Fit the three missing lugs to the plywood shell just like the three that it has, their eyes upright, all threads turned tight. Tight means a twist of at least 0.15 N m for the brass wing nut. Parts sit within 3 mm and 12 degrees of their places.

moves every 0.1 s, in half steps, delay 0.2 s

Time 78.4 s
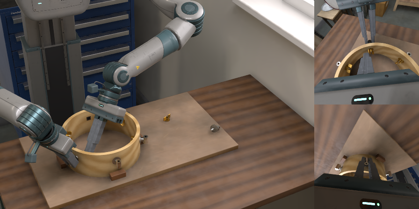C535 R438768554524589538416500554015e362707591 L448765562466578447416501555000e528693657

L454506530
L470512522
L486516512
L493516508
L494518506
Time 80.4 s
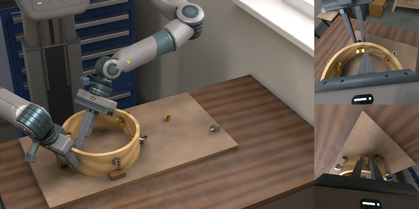C535 R438768554524589538416500554027e361707590 L442766572466577446416501555000e531696660

R500444500 L612434547509502494500
R516434517e505486496 L633442555511502493500e581418570
R532434536492502498500 L647454559511502493500
R545444549486504496500 L652464557512502491500
R553458556480506495500 L655476557514502492500
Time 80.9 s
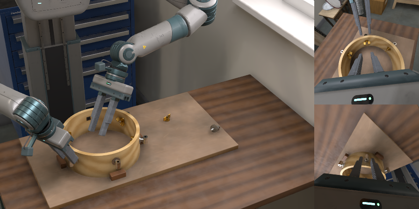C535 R438758554525590537416501555032e360704589 L460755580469581450417502555032e545683672

R557466560478508494500 L655486557514502492500
R559474561478508494500 L656494555514502492500e552466588
R561478561479508492500 L656502555511502493500e546470586
R560482562479506492500 L656508555511502493500
R560484562477506491500 L656514555512502491500
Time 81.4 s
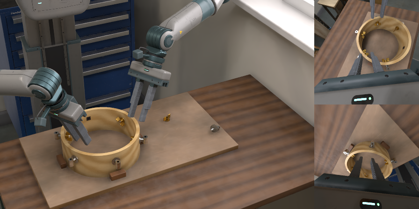C535 R449751565529593522419512558032e357708591 L492751592472586458418501557032e558674691

R559484564476506493500 L656520555512500491500
R559486564476506493500 L654524554512500491500
R557486565479506492500 L652530555512500491500e516506552
R550486563479506492500 L650534554512502491500e512504542
R539486552484506492500 L647540552511502493500e508508533
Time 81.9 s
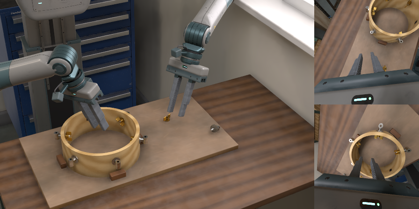C535 R462748578534594505423525558032e360712593 L524755602477591465418501557032e563673707

R526488539487504494500 L635542547509502494500e505512522
R514492523 L606540537
L573534526
L537522516
L515508507
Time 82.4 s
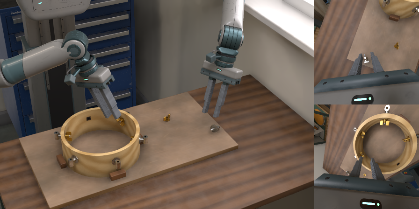C535 R469746586538592494426534558032e363714594 L552763612479594472419500559032e565675713

hold
L499498502
hold
hold
hold
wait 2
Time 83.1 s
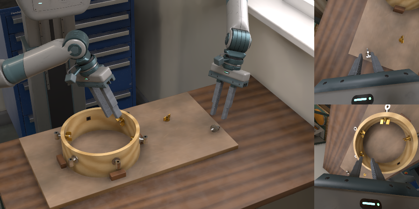C535 R469746587538592495426534558032e364714594 L555766613480594472419500558032e565676714

hold
R496498500 L494496499
L493496496
hold
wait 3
L485518493501492498497
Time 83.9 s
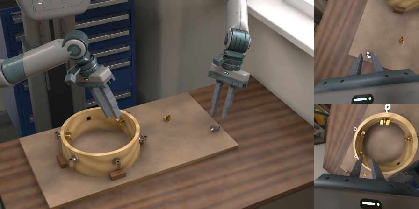C535 R469746586538592495426534558032e363714594 L555766612480594472419500558032e565676713

L475540487501486498500
L469558481503484499500
L475558483
L483544485500494500500
L489530491
hold
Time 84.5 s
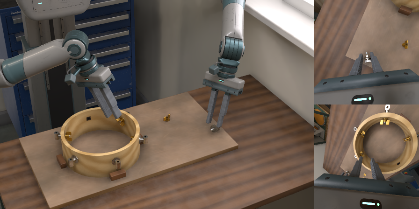C535 R469746586538592495426534558032e363714594 L551774609482594472415500552029e563680708

L496504500500500500471
hold
hold
hold
L497496501
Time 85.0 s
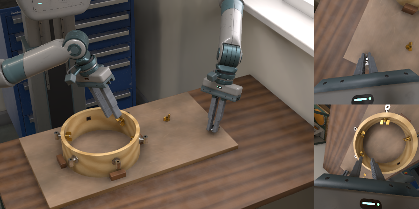C535 R469746586538592495426534558032e363714594 L550777608482594471414500552008e563681707

R504494509497502498500 L495486501502498501500
R515490518492502498500 L487474502507498504500
R532482536484504495500 L465450500521494512500e490476459
R547476550479506492500 L437432499536490522500
R560470562475508492500 L409420496551486528500
R564470567473510491500 L391420499558484531500
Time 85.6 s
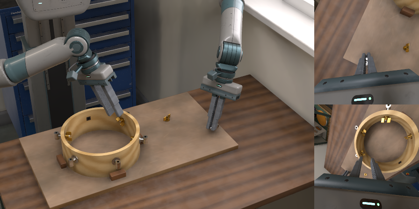C535 R472745589540591489427538557032e367714595 L548773609479595476413493550007e562678703

R569468572471510490500 L381420500563484531500
R568468574472510488500 L378422501563484531500e438484375
R568466577472508488500 L375424501564484529500
R567468578472508488500 L374426503565484528500
R564468576472508488500 L376430504565486523500
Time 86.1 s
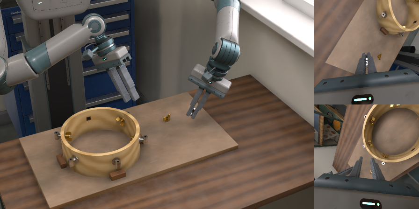C535 R486739603545584470434554553032e383715600 L526758608459591511414458530007e553674681

R559472573474508489500 L385434505562488521500
R546476559480506490500 L406446504551492517500
R532484543487504494500 L432458503535494512500
R518490525 L458474503519498507500
hold
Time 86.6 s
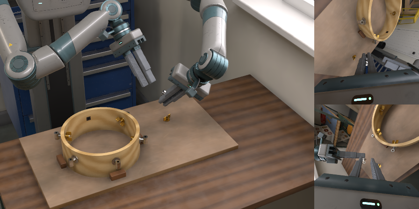C535 R498733617548574454441567546032e400715607 L504745608444572541421439500007e539676663

L492494502503500502500
hold
L496498502
hold
hold
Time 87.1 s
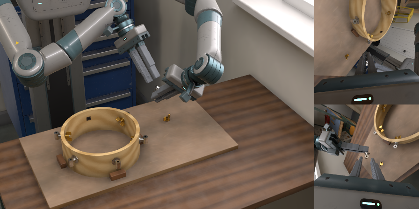C535 R500733619549573452442568545032e402714608 L501743608442568545423437495007e537677661

hold
hold
hold
L498498503
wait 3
R507514492
R519528484500498500500
R525538478
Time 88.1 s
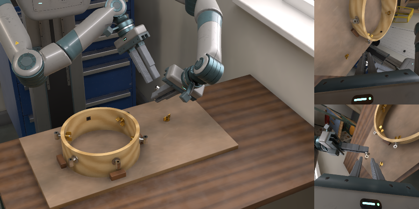C535 R500733619549573452442568545032e402715608 L501743608442568545423437496007e537677661

R523536477
R518526483
R509516489501500498500
R503506495
hold
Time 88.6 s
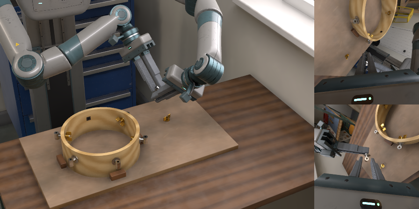C535 R505740615549573452441568544032e401717609 L501743608442568545423437496007e537677661

hold
hold
R499498502500500500468
hold
hold
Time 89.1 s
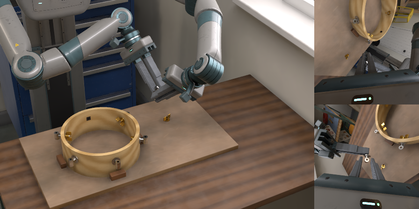C535 R505740615549573453442568545030e401717609 L501743608442568545423437496007e537677661

hold
hold
hold
L496498502500500500517
hold
hold
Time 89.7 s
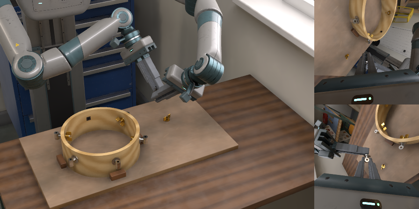C535 R505740615549573453442568545015e401717609 L501743608442568545423437496025e537677661

hold
L500494500
L506486494
L514476488495502497500e486480484
L524464480486508496500
R494500506497498501500 L530460474472518492528
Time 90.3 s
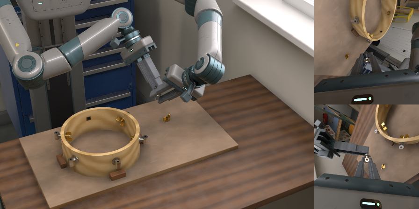C535 R505741615549573453442568545015e401717609 L502742607442568545423437496024e536676661

R490504513496496502500 L529462471457530490500
R484516526493492508500 L526464469446540486500
R477530538491486515500e501500498 L520470468442548484500
R468544546488480521500e501500498 L517474464441552481500
R460552551485478524500 L512482461444554477500
